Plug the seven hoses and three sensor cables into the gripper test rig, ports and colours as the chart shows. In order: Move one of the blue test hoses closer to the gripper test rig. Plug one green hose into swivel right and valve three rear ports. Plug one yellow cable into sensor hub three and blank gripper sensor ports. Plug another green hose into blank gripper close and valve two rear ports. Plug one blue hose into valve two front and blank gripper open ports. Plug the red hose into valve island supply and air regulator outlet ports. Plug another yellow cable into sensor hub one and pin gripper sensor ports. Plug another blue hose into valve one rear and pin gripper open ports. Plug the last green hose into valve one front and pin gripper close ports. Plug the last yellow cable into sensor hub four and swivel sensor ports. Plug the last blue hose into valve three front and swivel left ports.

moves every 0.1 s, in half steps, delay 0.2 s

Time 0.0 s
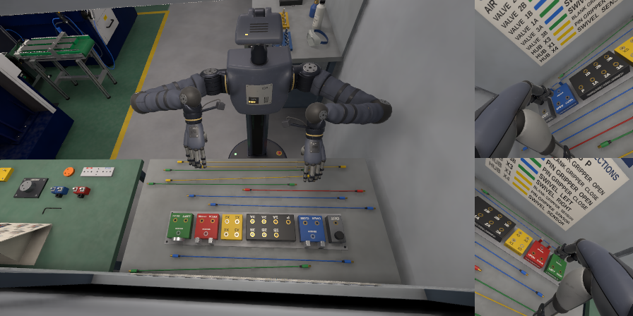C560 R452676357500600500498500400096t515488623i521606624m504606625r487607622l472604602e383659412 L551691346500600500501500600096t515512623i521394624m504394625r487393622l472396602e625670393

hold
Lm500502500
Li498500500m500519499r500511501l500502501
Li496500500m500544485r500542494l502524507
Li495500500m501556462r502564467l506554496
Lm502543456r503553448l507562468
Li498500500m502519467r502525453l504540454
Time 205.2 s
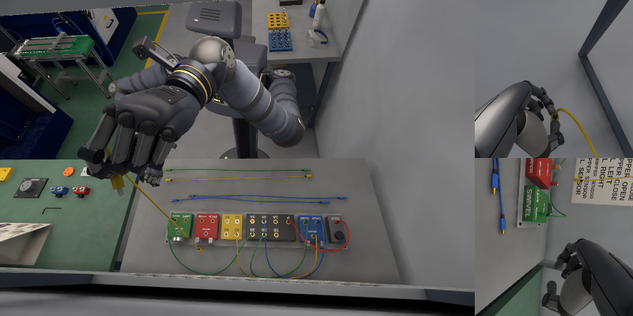C560 R376723347436564458555500416010t518529607i517566608m506543574r490540566l479539560e342670445 L458553274454550426504584554002t518466606i520443608m506455563r489456555l478458550e523617337

hold
hold
hold
hold
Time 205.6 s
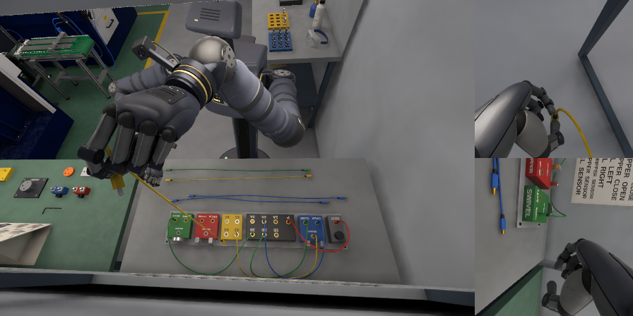C560 R376723347436564458555500416010t518529607i517566608m506543574r490540566l479539560e342670445 L458553274454550426504584554002t518466606i520443608m506455563r489456555l478458550e523617337

hold
hold
hold
Lt502492497r500501500l501500501
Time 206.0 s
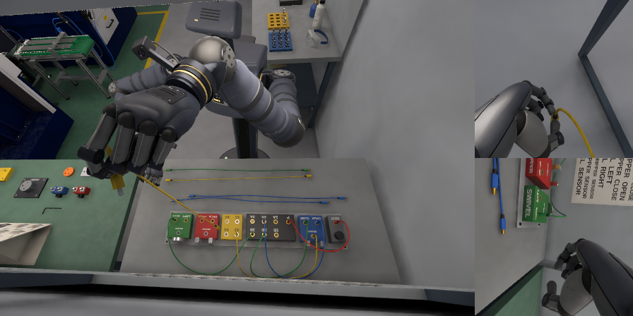C560 R376723347436564458555500416010t518529607i517566608m506543574r490540566l479539560e342670445 L458553274454550426504584554002t518466606i520443608m506455563r489456555l478458550e523617337

hold
hold
hold
hold
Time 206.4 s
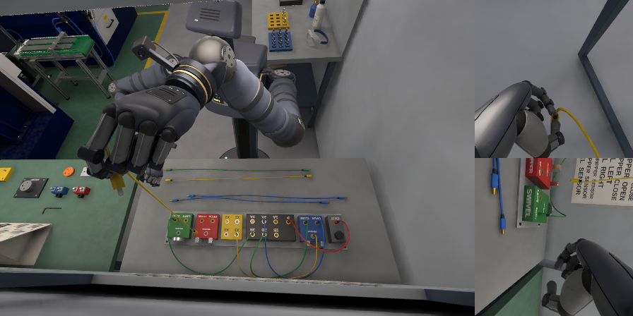C560 R376723347436564458555500416010t518529607i517566608m506543574r490540566l479539560e342670445 L458553274454550426504584554002t518466607i520444608m506455563r490457555l478458550e523617337

hold
hold
hold
hold
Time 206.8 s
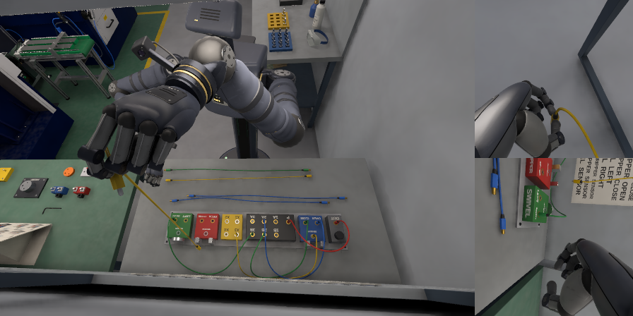C560 R376723347436564458555500416010t518529607i517566608m506543574r490540566l479539560e342670445 L458553274454550426504584554002t519467607i520444608m506455563r490457556l478458551e523617337

hold
hold
hold
hold
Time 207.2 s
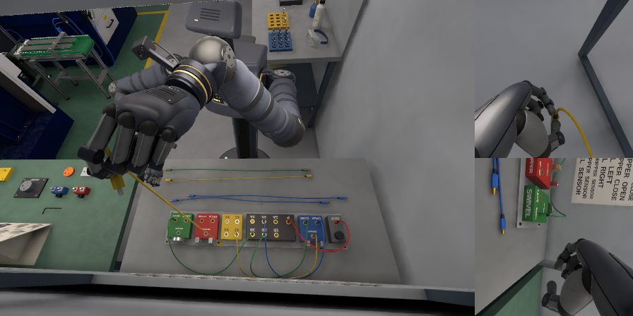C560 R376723347436564458555500416010t518529607i517566608m506543574r490540566l479539560e342670445 L458553274454550426504584554002t519467607i520444608m506455563r490457556l478458551e523617337

hold
hold
hold
hold
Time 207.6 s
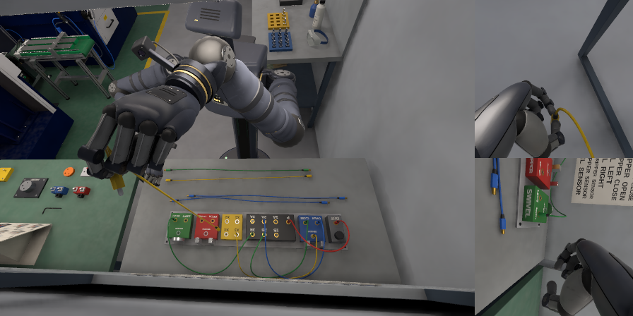C560 R376723347436564458555500416010t518529607i517566608m506543574r490540566l479539560e342670445 L458553274454550426504584554002t519467607i520444608m506455563r490457556l478458551e523617337

hold
hold
hold
hold
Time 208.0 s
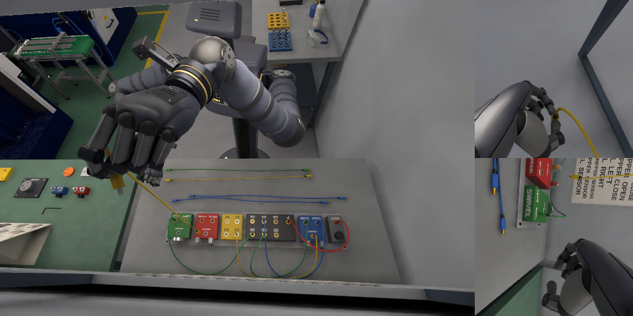C560 R376723347436564458555500416010t518529607i517566608m506543574r490540566l479539560e342670445 L458553274454550426504584554002t519467607i520444608m506455563r490457556l478458551e523617337

hold
hold
hold
hold
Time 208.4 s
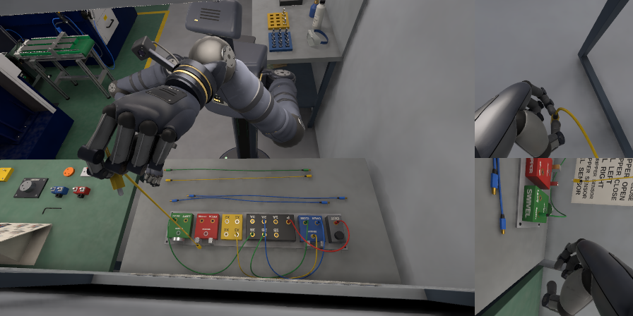C560 R376723347436564458555500416010t518529607i517566608m506543574r490540566l479539560e342670445 L458553274454550426504584554002t519467607i520444608m506455563r490457556l478458551e523617337

hold
hold
hold
hold
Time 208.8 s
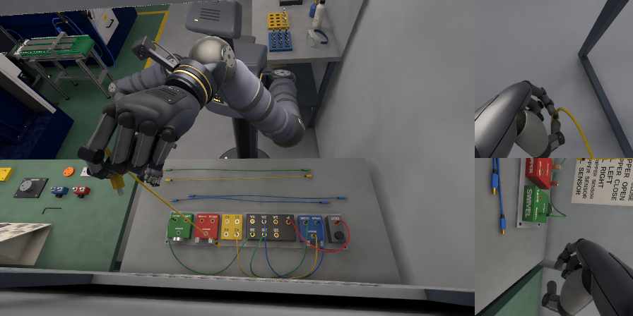C560 R376723347436564458555500416010t518529607i517566608m506543574r490540566l479539560e342670445 L458553274454550426504584554002t519467607i520444608m506455563r490457556l478458551e523617337

hold
hold
hold
hold
